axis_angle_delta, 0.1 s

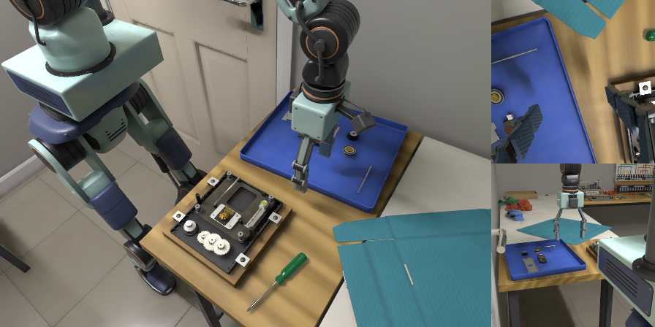R 558 78 79, 1 0 -100, -2 -100 0, 96. Base. Camera 701 -335 585, -39 52 -75, 84 54 -6

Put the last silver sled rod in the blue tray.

position: -4.1 -3.8 0.1; rotation: -0.16 0.61 -0.78 0.9
base: 0.0 0.0 0.0
